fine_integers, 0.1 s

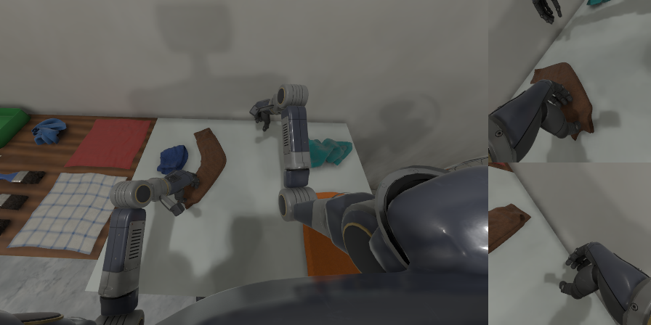R 584 -243 903, 1 0 -100, 99 13 1, 36, tips 15 21 124, 21 72 125, 4 73 125, -13 73 122, -28 75 109. L 412 89 822, 1 -1 -100, -69 72 -1, 46, tips 15 -16 124, 21 -77 125, 4 -77 125, -13 -78 121, -28 -79 109. Base. Head -17 57. Camera 100 -21 1432, 52 -16 -84, -29 -96 0
58417,-24338,90264,20634,23601,192,3634,1529,2115,12439,2092,7241,12544,390,7258,12534,-1261,7315,12156,-2799,7453,10869,41182,8894,82232,-11698,29119,-207,4572,1513,-1632,12425,2087,-7701,12507,412,-7708,12525,-1263,-7768,12149,-2781,-7933,10925,0,0,0,-2979,9938

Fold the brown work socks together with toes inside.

58424,-24331,90259,20631,23598,185,3623,1512,2179,12471,2089,7248,12542,392,7307,12530,-1265,7320,12152,-2791,7460,10866,41225,8898,81590,-11691,29117,-210,4576,1528,-1629,12382,2074,-7627,12505,415,-7660,12600,-1257,-7746,12148,-2774,-7953,10923,7,19,-3,-2973,9939
